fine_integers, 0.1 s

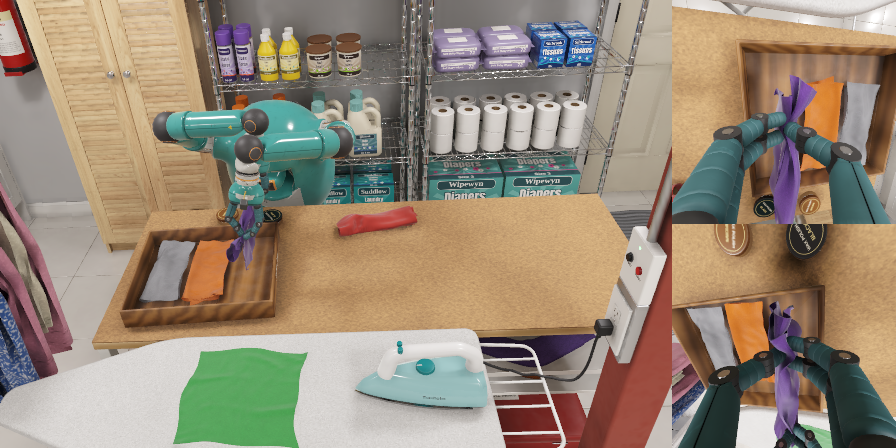R 470 22 191, 7 -17 -98, -6 98 -18, 0, tips 0 -6 142, 12 9 145, -12 8 144. L 637 40 189, 17 -15 -97, 7 -98 16, 0, tips 0 9 143, 12 -6 145, -12 -7 145. Base. Camera 1858 457 1102, -81 -11 -58, -10 99 -5
47009,2173,19095,-1068,30649,-2722,0,0,-582,14175,1151,910,14464,-1152,841,14444,63695,4049,18922,29707,1193,2422,0,0,878,14290,1151,-583,14510,-1152,-693,14517,0,0,0

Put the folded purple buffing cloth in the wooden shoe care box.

46956,2231,19121,-1065,30642,-2733,0,0,857,13386,1152,-425,13864,-1152,-442,13852,63654,4107,18952,29698,1195,2431,39,0,-827,13384,1151,769,13865,-1152,773,13811,173,-1498,-3
